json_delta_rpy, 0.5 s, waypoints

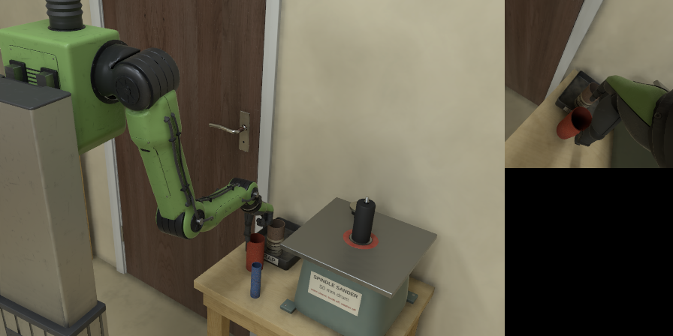R 516 -200 139, 0 0 -100, 99 -11 0, 52, tips 15 1 125, 14 93 126, 6 44 74, -10 40 66. Base. Camera -687 -791 1057, 79 40 -46, 47 -88 4

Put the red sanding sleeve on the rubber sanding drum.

{"arm": {"position": {"x": -1.8, "y": -0.9, "z": -28.0}, "rotation": {"roll": 0.3, "pitch": 0.0, "yaw": 0.3}, "grip": 0.43, "thumb": {"thumb_x": 0.1, "thumb_y": 7.8, "thumb_z": 0.0}, "index": {"index_x": 0.1, "index_y": -7.3, "index_z": 0.0}, "middle": {"middle_x": 0.0, "middle_y": 0.0, "middle_z": 0.1}, "ring": {"ring_x": 0.0, "ring_y": -0.1, "ring_z": -0.5}}, "base": {"forward": -0.1, "left": 0.0, "turn_left": 0.0}}
